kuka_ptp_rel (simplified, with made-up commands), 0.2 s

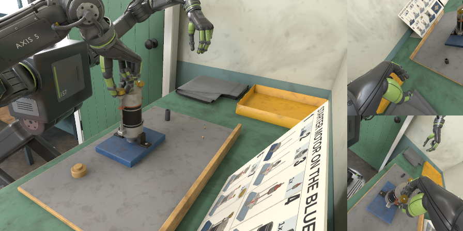R joints 124 58 -91 95 132 -85 -33, 411 -217 204, 1 0 -100, 21 98 0, 20, tips 15 32 124, 24 66 126, 6 68 125, -10 40 66, -22 39 59. L joints -41 138 62 77 129 -69 -10, 529 210 239, 0 0 -100, -76 65 0, 33, tips 15 -23 125, 24 -70 125, 6 -71 125, -10 -40 66, -22 -39 59. Torso joints 256. Base. Camera 678 -728 427, -21 87 -46, 96 26 5

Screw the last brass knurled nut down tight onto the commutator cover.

R: PTP_REL {A1 4.57, A2 3.27, A3 -2.16, A4 8.13, A5 -10.29, A6 5.78, A7 23.48}
R: GRIP(2.3)
R: SET_thumb({thumb_x 0.2, thumb_y 10.1, thumb_z -2.6})
R: SET_index({index_x -1.0, index_y -4.7, index_z -1.0})
R: SET_middle({middle_x 0.0, middle_y -5.3, middle_z -1.0})
R: SET_ring({ring_x 0.0, ring_y 0.0, ring_z -3.1})
R: SET_little({little_x 0.5, little_y 0.7, little_z -2.2})
L: PTP_REL {A1 -0.11, A2 0.11, A3 0.00, A4 -0.15, A5 0.02, A6 0.01, A7 -0.05}
L: GRIP(32.3)
